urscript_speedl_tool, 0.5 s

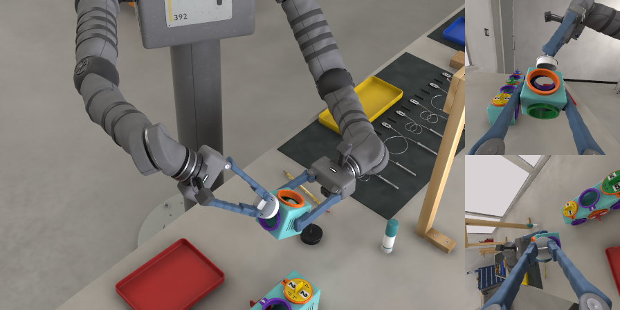R 41 970 862, 77 63 5, -54 69 -48, 22. L 104 1047 904, -78 8 -62, -62 5 78, 75. Camera 1209, -1 70 72, 100 1 0

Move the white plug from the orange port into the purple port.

speedl(in_tool([-0.010, 0.013, 0.009, 0.32, 0.05, 0.16]), a=5) # right
rq_move(255) # right
speedl(in_tool([0.021, -0.003, -0.002, -0.04, 0.22, 0.04]), a=5) # left
rq_move(121) # left
